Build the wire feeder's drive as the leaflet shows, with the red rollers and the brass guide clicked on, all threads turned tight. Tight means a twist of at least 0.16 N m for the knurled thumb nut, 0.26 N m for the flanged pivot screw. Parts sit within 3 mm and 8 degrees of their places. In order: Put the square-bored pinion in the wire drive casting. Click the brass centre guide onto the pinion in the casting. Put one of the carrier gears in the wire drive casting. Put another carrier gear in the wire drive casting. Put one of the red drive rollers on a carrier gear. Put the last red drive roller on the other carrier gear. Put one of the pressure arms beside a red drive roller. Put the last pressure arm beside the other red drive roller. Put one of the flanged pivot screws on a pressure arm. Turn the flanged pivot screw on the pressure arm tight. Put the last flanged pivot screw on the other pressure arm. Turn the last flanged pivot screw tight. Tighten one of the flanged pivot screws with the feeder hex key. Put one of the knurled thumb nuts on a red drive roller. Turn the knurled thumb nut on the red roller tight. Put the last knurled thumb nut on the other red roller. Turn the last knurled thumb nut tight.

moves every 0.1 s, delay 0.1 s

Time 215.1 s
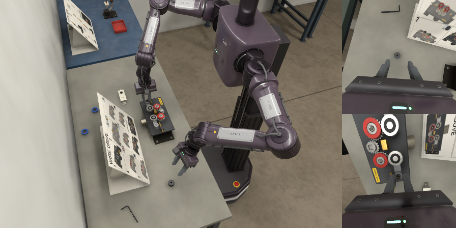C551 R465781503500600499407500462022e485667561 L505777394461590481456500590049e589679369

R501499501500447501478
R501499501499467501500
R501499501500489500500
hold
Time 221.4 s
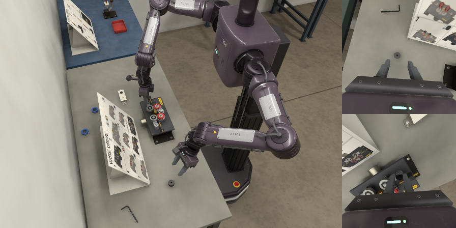C551 R465781503500600499504501600022e485667560 L506777394461590481456500590049e589680369

R501499501500442500500e500501500
R501499501500442500500e500499498
R501499501499443500500e499502499
R501500501500443500500e499504500
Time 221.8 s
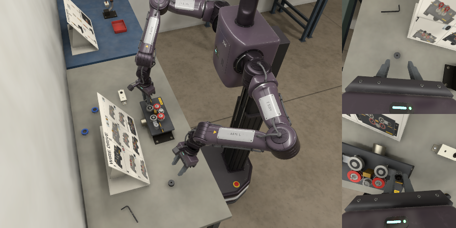C551 R464781503500600500425500566022e486667560 L505777394461590481456500590049e590680369

R500500501500443501500e500500498
R501500502500442501500e500501498
R501500502500442500500e500502500
R501500501500443500500
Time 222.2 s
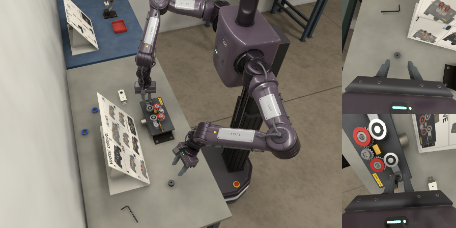C551 R465781503500600499401500483022e485667561 L506777394461590481456500590049e589680369

R501500502500443500500
R500500502500447500478
R500500502500467501500
hold
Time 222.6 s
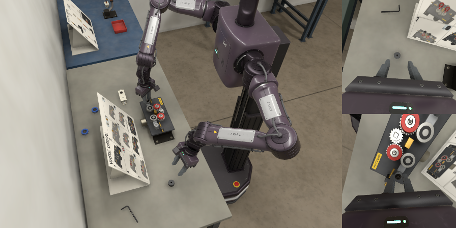C551 R465781503500600499448500415022e486663557 L505777394461590481456500590049e590680369

hold
hold
hold
R500500500500500500500
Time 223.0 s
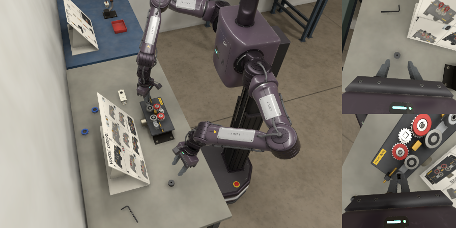C551 R465781504500600499456499410009e486662557 L506777394461590481456500590049e590680369

hold
hold
R500500500499525500500
R500500500499549500500
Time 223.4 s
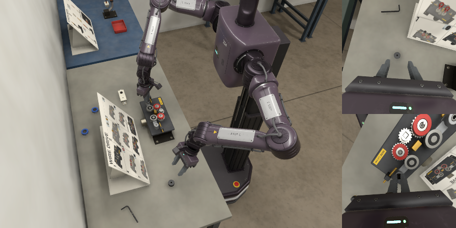C551 R465781504500600500457500410009e486662557 L505777394461590481456500590049e590680369

R500500500499557500500
R500500499499558500500
R499500499500559500500
R499500499499559500500
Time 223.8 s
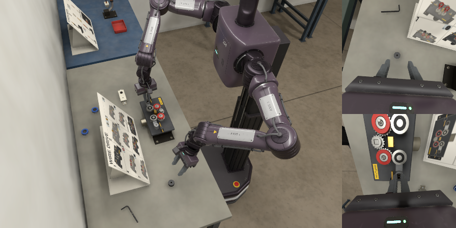C551 R465781504500600500405500468009e485669562 L506777394461590481456500590049e590680369

R498500499499559501500
R498500499499559501500
R498500499499558500500
R497500499499558500500
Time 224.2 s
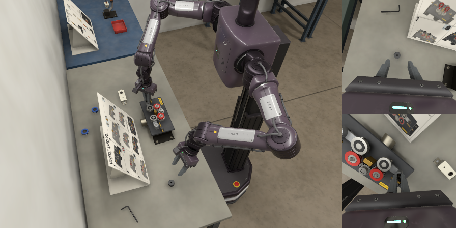C551 R465781504500600500416501554009e486677566 L506777394461590481456500590049e590680369

R497500499500559501500
R497500500500559501500e501513501
R497500500499559501500
R497500500499559501500
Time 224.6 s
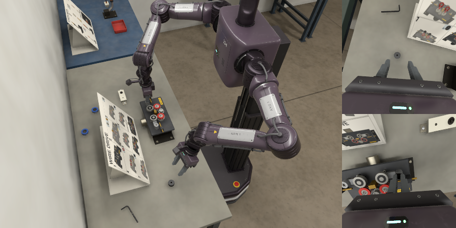C551 R466781504501600500488500599009e486683568 L506777394461590481456500590049e589680369

R497500501500559501500
R497500501500559500500e500505498
R497500501500559500500e500501499
R497500501500559501500e499499497
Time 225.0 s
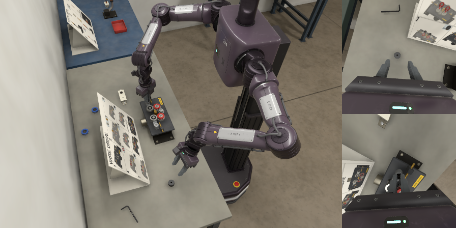C551 R465782503501600499569500572009e487688569 L506777394461590481456500590049e589679369

R497500502500559501500e499500497
R498500502500559501500e500501499
R498500502500559500500e500501499
R498500502500559500500e500501499
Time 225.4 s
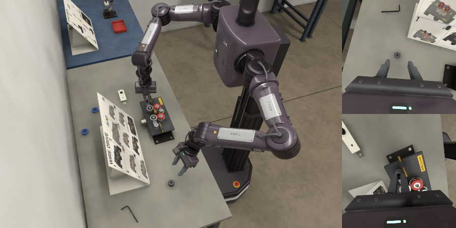C551 R465782503500600499600500492009e487688569 L506777394461590481456500590049e589679369

R499500502500558500500e500502499
R499500502500558500500
R499500502500559500500e501508499
R499500501500555500513
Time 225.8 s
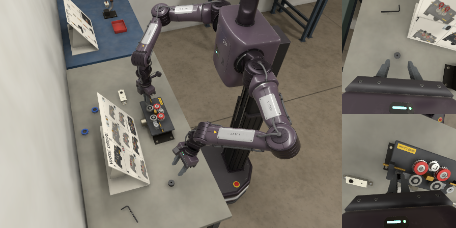C551 R465782503500600499557499418009e487689570 L505777394461590481456500590049e589679369

R500500501500534500500
R500500501500513500500
hold
hold
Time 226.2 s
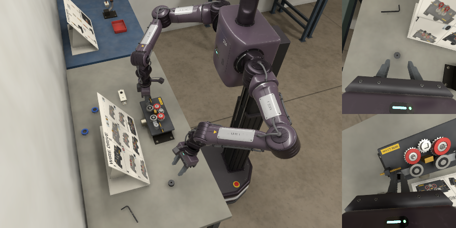C551 R465782503500600500508500400009e488691570 L505777394461590481456500590049e589679369

hold
hold
hold
hold
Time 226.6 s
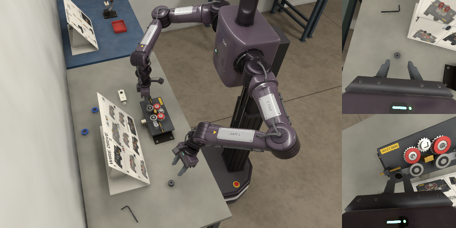C551 R464782503500600500507500400022e488691570 L505777394461590481456500590049e589679369

hold
R500500501499475501500
R500500501499450501500e496482496
R501499502500443500500e494475491
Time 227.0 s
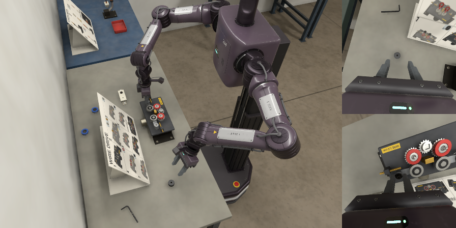C551 R465782503500600499523499403022e488691570 L505777394461590481456500590049e589679369

R501498501500443500500
R501499501500443501500
R501499501500442501500
R501500502500442501500
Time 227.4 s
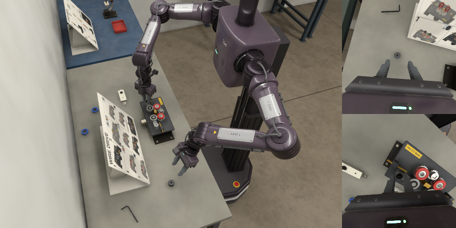C551 R465782503500600499589499455022e486683568 L505777394461590481456500590049e590680369

R500500502500443500500
R500499502500443500500
R500499501500443501500e498485492
R500499500499443501500
